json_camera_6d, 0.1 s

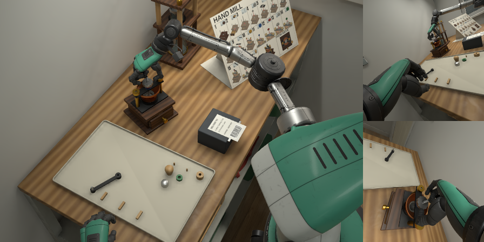R -121 -134 1372, 0 62 78, -94 27 -21, 27, tips 16 18 107, 16 76 108, 7 44 74, -9 40 66, -21 39 59. L -195 298 1092, 14 10 98, 21 97 -13, 16, tips 15 -32 124, 21 -62 125, 4 -62 125, -13 -63 122, -28 -65 109. Base. Camera 2004, -1 -63 -78
{"right": {"position": [-0.121, -0.134, 1.372], "rotation": [0.343, 0.734, -0.587, -0.939, 0.268, -0.214], "gripper": 0.027, "thumb": [0.016, 0.018, 0.107], "index": [0.016, 0.076, 0.108], "middle": [0.007, 0.044, 0.074], "ring": [-0.009, 0.040, 0.066], "little": [-0.021, 0.039, 0.059]}, "left": {"position": [-0.195, 0.298, 1.092], "rotation": [0.969, -0.222, -0.112, 0.207, 0.969, -0.132], "gripper": 0.016, "thumb": [0.015, -0.032, 0.124], "index": [0.021, -0.062, 0.125], "middle": [0.004, -0.062, 0.125], "ring": [-0.013, -0.063, 0.122], "little": [-0.028, -0.065, 0.109]}, "base": [0.000, 0.000, 0.000]}

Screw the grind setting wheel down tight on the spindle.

{"right": {"position": [-0.120, -0.134, 1.372], "rotation": [0.343, 0.735, -0.584, -0.939, 0.268, -0.215], "gripper": 0.027, "thumb": [0.016, 0.017, 0.107], "index": [0.016, 0.077, 0.108], "middle": [0.007, 0.044, 0.075], "ring": [-0.009, 0.040, 0.066], "little": [-0.021, 0.039, 0.059]}, "left": {"position": [-0.194, 0.298, 1.092], "rotation": [0.969, -0.222, -0.112, 0.207, 0.969, -0.132], "gripper": 0.016, "thumb": [0.015, -0.031, 0.124], "index": [0.021, -0.062, 0.125], "middle": [0.004, -0.063, 0.125], "ring": [-0.013, -0.063, 0.122], "little": [-0.028, -0.064, 0.109]}, "base": [0.000, 0.000, 0.000]}
